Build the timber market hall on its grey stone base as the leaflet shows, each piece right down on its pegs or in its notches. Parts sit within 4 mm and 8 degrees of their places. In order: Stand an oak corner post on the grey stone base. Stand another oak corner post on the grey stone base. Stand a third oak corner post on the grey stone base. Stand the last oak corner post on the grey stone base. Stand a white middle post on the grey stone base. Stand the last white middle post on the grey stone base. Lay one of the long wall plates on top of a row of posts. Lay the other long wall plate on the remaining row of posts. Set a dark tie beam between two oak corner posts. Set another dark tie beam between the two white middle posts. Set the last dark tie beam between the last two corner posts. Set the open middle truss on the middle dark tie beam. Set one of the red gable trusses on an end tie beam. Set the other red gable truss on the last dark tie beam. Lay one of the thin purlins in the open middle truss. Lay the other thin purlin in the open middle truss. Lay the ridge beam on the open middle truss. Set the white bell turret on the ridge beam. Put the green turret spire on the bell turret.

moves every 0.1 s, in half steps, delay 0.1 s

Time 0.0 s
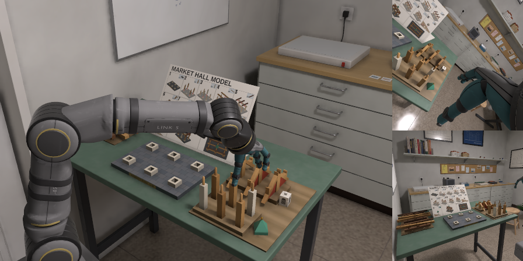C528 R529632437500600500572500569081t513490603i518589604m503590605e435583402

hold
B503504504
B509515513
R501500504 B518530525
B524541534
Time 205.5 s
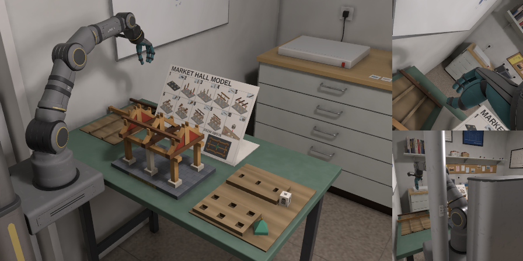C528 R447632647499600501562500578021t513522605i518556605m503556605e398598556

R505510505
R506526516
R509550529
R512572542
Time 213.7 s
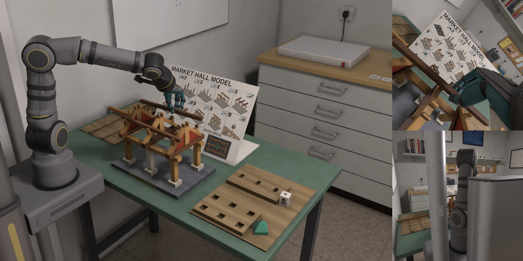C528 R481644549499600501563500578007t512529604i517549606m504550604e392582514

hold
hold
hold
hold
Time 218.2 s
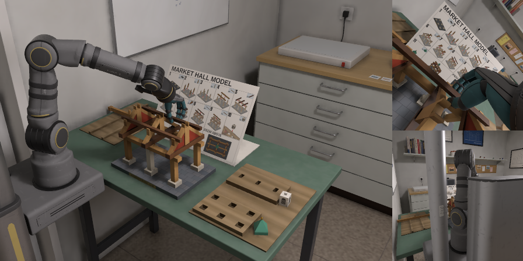C528 R481651550498600504566498575021t512522605i518556606m504556605e393582517

R502492500
R501482502
R499470512
R493460527
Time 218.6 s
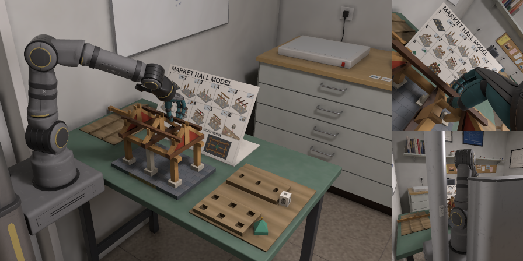C528 R481650550498600504566498575021t513522605i518556606m504556606e393582517

R484462556
R473472588
R464484617498498500500
R457494636
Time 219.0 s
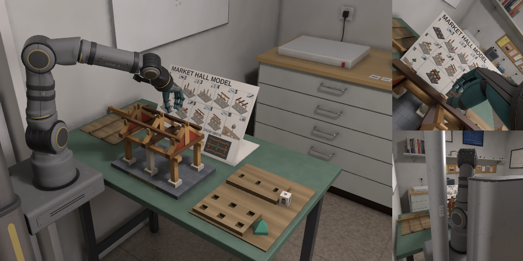C528 R479645556498600504566498575021t513522605i518556606m504556606e391582513

R455498643
R454500647498498500500
R454502647
R452504649498496500500
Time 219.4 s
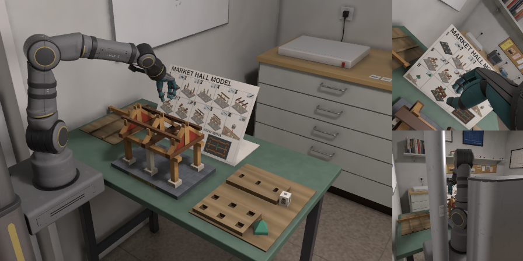C528 R472644581498600502565499576021t513522605i518556606m504556606e391582518

R452504649e493514583
R452502649
R452502647500498498500
R454502647500498498500
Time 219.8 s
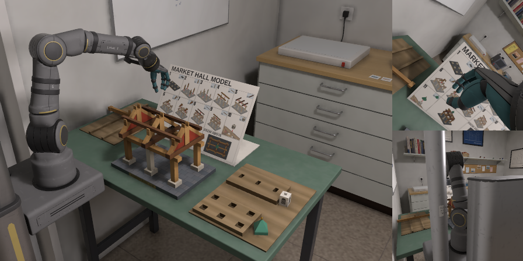C528 R464644604498600501564500577021t513522605i518556606m504556606e391584530

R454502647
R454502647498496500500
R454502647
R452502647
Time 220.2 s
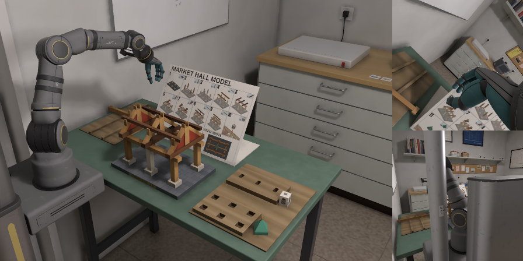C528 R457644627499600500563500577021t513522605i518556606m504556606e390590546

R454504641500498498500
R459502630
R467504607
R473502582
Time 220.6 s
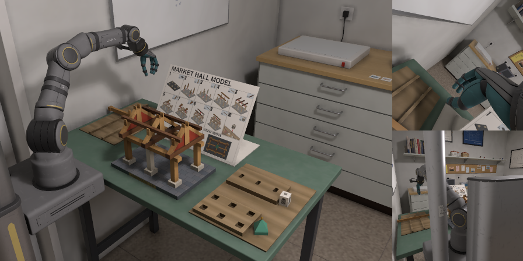C528 R450645649500600499563501578021t513522605i518556606m504556606e391601561

R484502554
R491500529
hold
hold
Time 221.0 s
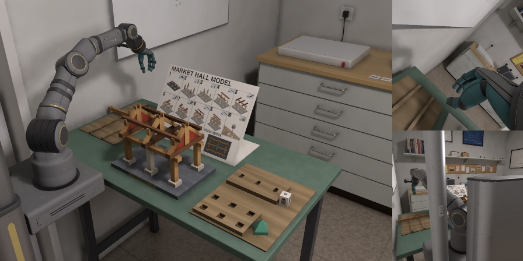C528 R447645658500600500563500578021t513522605i518556606m504556606e395610568

R502498500
hold
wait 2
B496500500
B483500500
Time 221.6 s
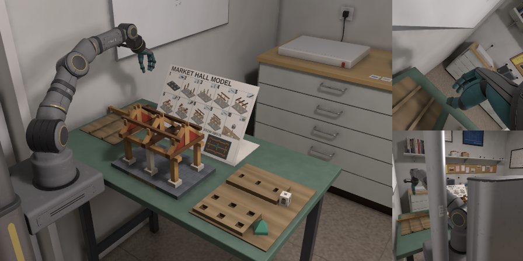C528 R447645658500600500562500578021t513522605i518556606m504556606e395611568

B467500501
B454499501
B450499501
B456499501
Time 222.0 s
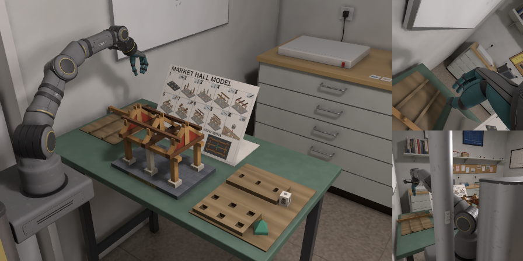C528 R438645647500600500562500578021t513522605i518556606m504556606e388610559

B469500501
hold
hold
hold
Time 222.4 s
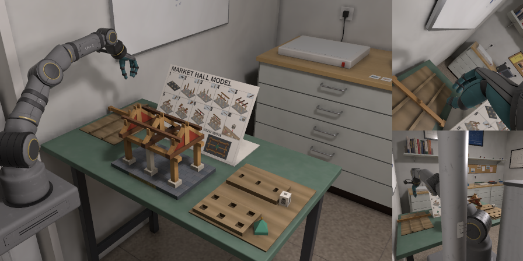C528 R431645638500600500562500578021t513522605i518556606m504556606e379611549

hold
hold
hold
hold
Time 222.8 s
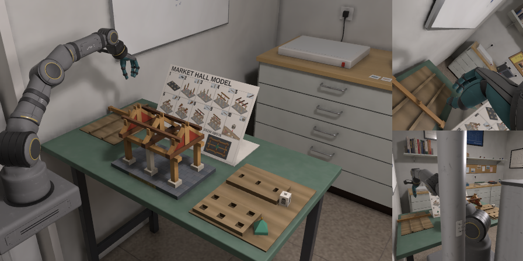C528 R431645639500600500562500578021t513522605i518556606m504556606e380611549

R503514497
R503532495
R503562495
R501590494
R501618496
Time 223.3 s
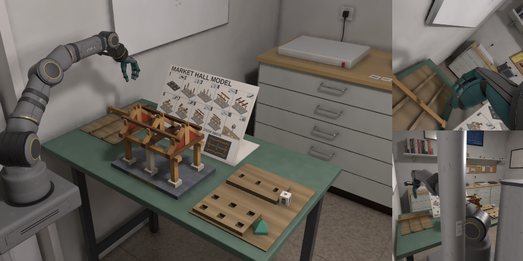C528 R432649639500600500562500578021t513522605i518556606m504556606e378610549

R501634496
R500636498
R500624498
R500598498
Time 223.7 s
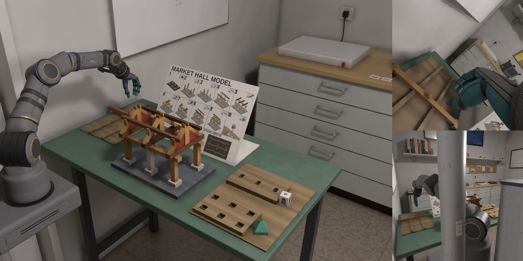C528 R431669638500600500562500578021t513522605i518556606m504556606e376612550

R500572498
R500544498
hold
hold
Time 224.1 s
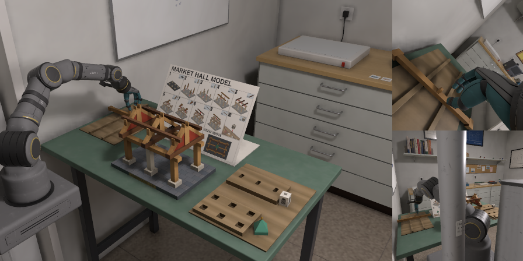C528 R431682638500600500562500578021t513522605i518556606m504556606e376615552

hold
hold
R502498499
hold
hold
R503498497
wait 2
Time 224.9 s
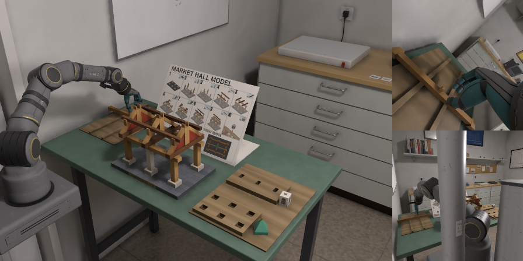C528 R432683638500600500562500578021t513522605i518556606m504556606e376615552

hold
hold
R500512498
R500526498
R500542498
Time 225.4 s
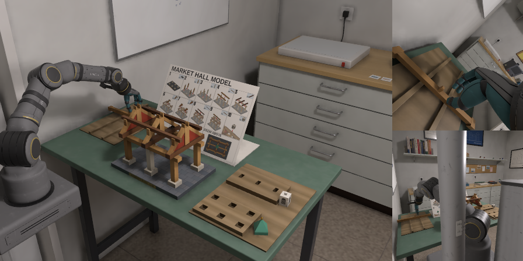C528 R432684638500600500562500578021t513522605i518556606m504556606e376615552

R502548499
R500542498
R500530500
R500518498
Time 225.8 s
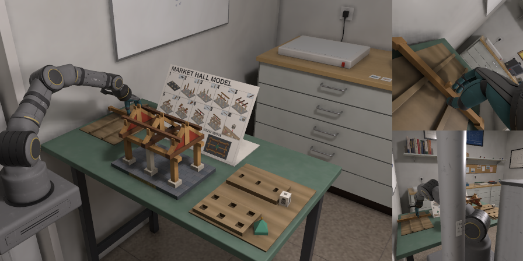C528 R432691638500600500562500578021t513522605i518556606m504556606e377618553

hold
R502502499
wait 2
R502500500t500506500i500494500m500494500
hold
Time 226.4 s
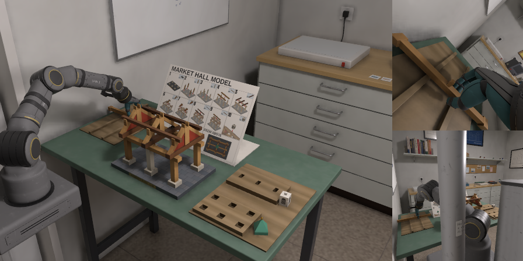C528 R432692638500600500562500578021t513522605i518556606m504556606e377618554

Rt500506500i500494500m500494500
Rt500506500i500494500m500494500
Rt500502500i500494500m500494500
Rt500503499i500498499m500498499
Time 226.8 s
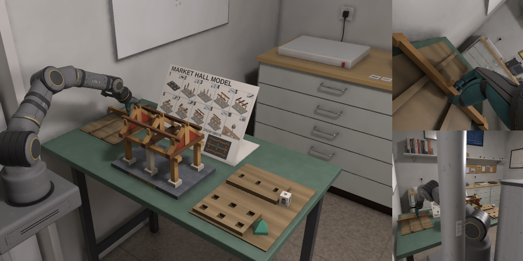C528 R432693638500600500562500578010t513527605i518550606m504550606e377619554

Rt500509497i499496498m500498498
R500498498t501515495i499494497m500497498
R500486498t501516494i499491496m500496497
R500470498m500495498
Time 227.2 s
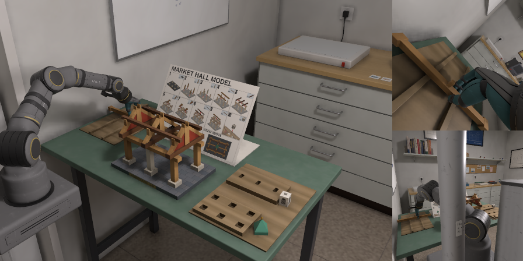C528 R432693638500600500562500578008t513528605i518549606m503549606e377619554

R502442499i499490496m500494497
R503418495
R509394482
R515378467e493442463
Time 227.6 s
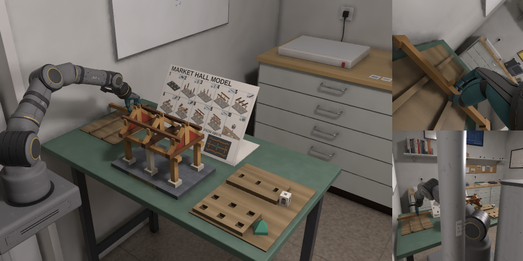C528 R432686638500600500562500578007t513529604i517549605m503549605e377616553

R525378442501500502500e494430451
R534384422
R543400404
R549414391
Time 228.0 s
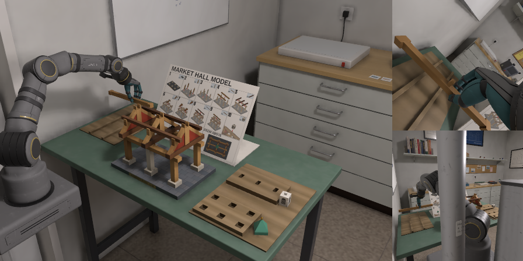C528 R435667631500600501562500578007t513529604i517549605m503548605e376606546

R553428381500502502500
R554440376
R555448372
R556454368500500502500
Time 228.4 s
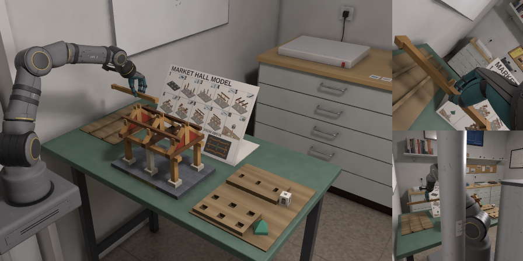C528 R442655613499600501563500578007t513529604i517549605m503549605e377594533

R556456368
R556458368501500502500
R556458370
R556458370
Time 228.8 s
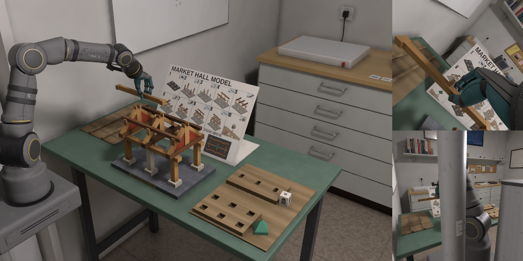C528 R451648593499600502563500578007t513529604i517549605m503549605e379587520

R556458370500500502500
R558458370
R558458368499502504500
R558458370
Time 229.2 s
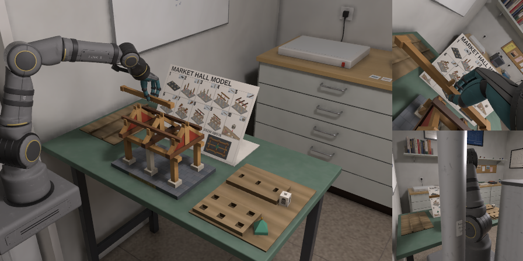C528 R459642575498600502563500578007t513529604i517549605m503548605e380584510

R555458372
R554462376t500514495m501495498
R549476389502500500500
R540492407
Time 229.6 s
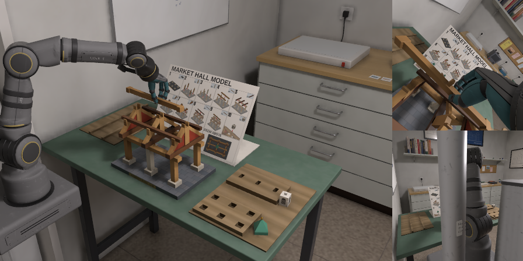C528 R468635552497600502563500577007t513529604i517549605m503549605e381584506

R528508437
R516518463
R509520482
R504516491
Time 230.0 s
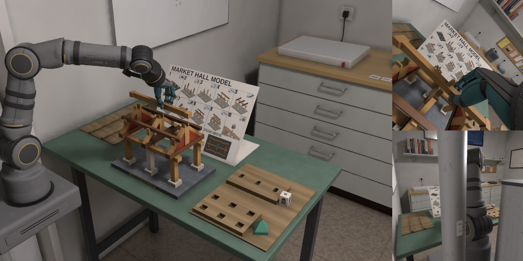C528 R474635540496600503563500578007t512529604i517549605m504549605e384584506

hold
hold
hold
hold
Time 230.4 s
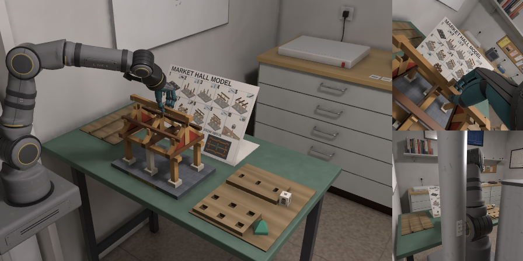C528 R474637539497600503563500577007t512529604i517549605m504549605e384584506

hold
hold
R500502502
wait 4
R500506502500498498500
R500512502500496498500
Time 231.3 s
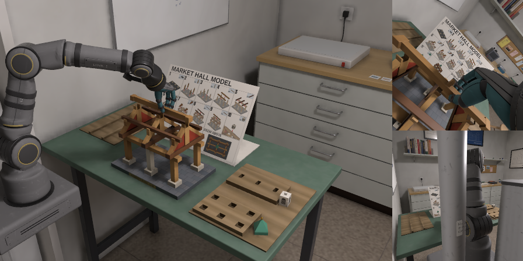C528 R474637539497600503563500577007t512529604i517549605m504549605e384584506

R500516502
R501518502500498498500
R502518500
R500516500
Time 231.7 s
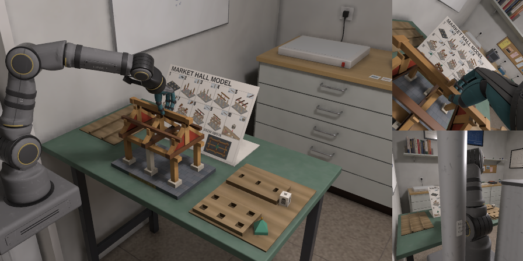C528 R474640540498600503562499578007t512529604i517549605m504549605e384584506

R500512500
hold
hold
hold
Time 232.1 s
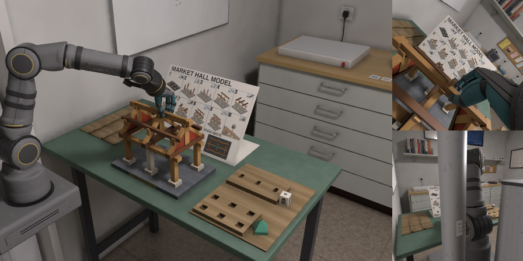C528 R474642540498600503562499578007t512529604i517549605m504549605e384584506

hold
R500508500502500500500
R502514500
R502516499503500503500
R502514499501500502500
R500508500
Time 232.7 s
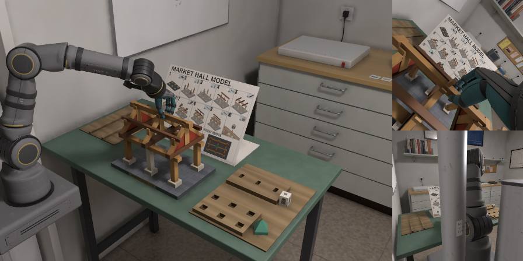C528 R474643540498600504562498578007t512529604i517549605m504549605e385585506

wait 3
Rt501510497i500492498m500496499
Rt500504499i500497499m500499499
Rt500499500i500501500m500501500
Rt500499500i500501500m500501500
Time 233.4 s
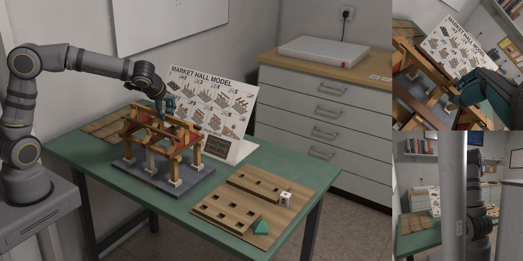C528 R474644540497600505562498578009t512528604i517550606m504550605e385585506

Rt500498500i500502500m500502500
Rt500498500i500502500m500502500
Rt500494500i500506500m500506500
Rt501490500i500511500m500511500
Rt501489500i500511500m500512500
Rm500508500
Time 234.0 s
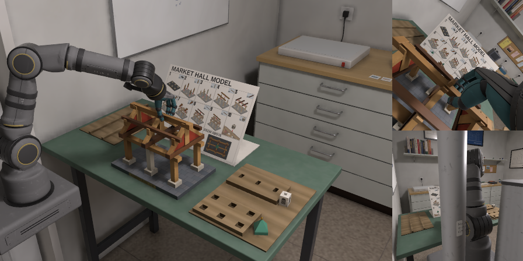C528 R474644540497600505562498578021t512522605i517556606m504556606e385585506

Rt500496500
hold
Ri501501500
hold
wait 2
